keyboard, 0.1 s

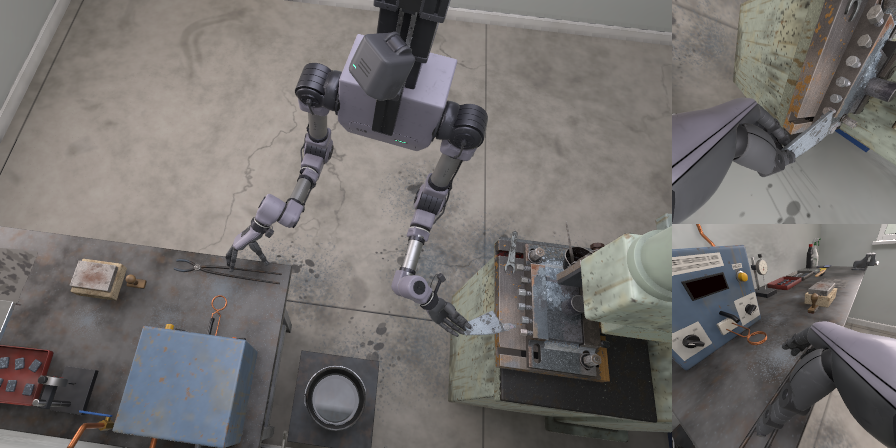R -260 1481 473, 10 79 -61, -99 2 -14, 96, tips 15 -12 123, 26 105 124, 5 106 125, -16 106 122, -40 102 103. L 458 1485 272, 73 -14 -67, -29 -95 -11, 0, tips 17 -40 124, 21 -57 126, 5 -53 124, -11 -49 120, -29 -51 110. Base. Camera 2459, 2 92 39, 100 -2 0

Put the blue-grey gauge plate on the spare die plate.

L> a9 r8 s20 e4 x1
